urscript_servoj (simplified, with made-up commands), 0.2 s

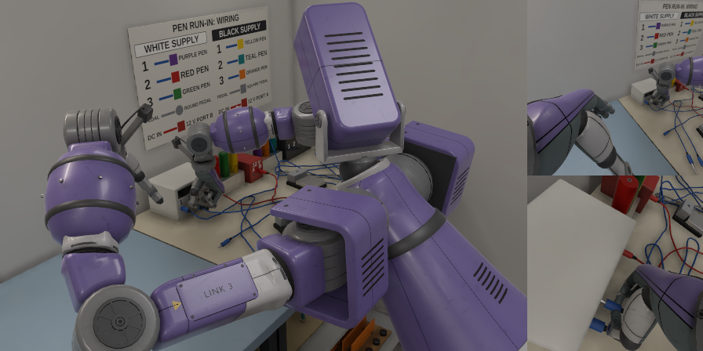R joints 134 18 -106 61 96 -84 139, 663 -95 825, 13 49 -86, -7 -86 -50, 0, tips 17 36 105, 19 57 108, 6 44 63, -10 43 56. L joints 121 77 -45 114 108 -81 44, 451 232 1077, -8 -49 -87, -99 17 0, 96, tips 15 12 123, 21 -106 124, 4 -106 125, -13 -107 122. Torso joints 276. Base. Camera -259 741 1456, 58 -71 -40, -79 -62 -5
right: servoj([2.3356, 0.3182, -1.8570, 1.0628, 1.6708, -1.4660, 2.4209])
right: rq_move(255)
right: set_thumb([0.017, 0.036, 0.105])
right: set_index([0.019, 0.057, 0.108])
right: set_middle([0.006, 0.044, 0.063])
right: set_ring([-0.010, 0.043, 0.056])
left: servoj([2.1187, 1.3362, -0.7825, 1.9909, 1.8915, -1.4154, 0.7610])
left: rq_move(0)
left: set_thumb([0.015, 0.012, 0.123])
left: set_index([0.021, -0.106, 0.124])
left: set_middle([0.004, -0.106, 0.125])
left: set_ring([-0.013, -0.107, 0.122])
set_torso([0.276])
set_base([0.000, 0.000, 0.0000])

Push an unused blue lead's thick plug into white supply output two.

right: servoj([2.3270, 0.2948, -1.8527, 1.0048, 1.6706, -1.4692, 2.3872])
right: set_thumb([0.021, 0.056, 0.093])
right: set_index([0.023, 0.037, 0.094])
right: set_middle([0.007, 0.045, 0.063])
left: servoj([2.1180, 1.3347, -0.7834, 1.9886, 1.8906, -1.4155, 0.7599])
set_base([0.000, 0.000, 0.0001])
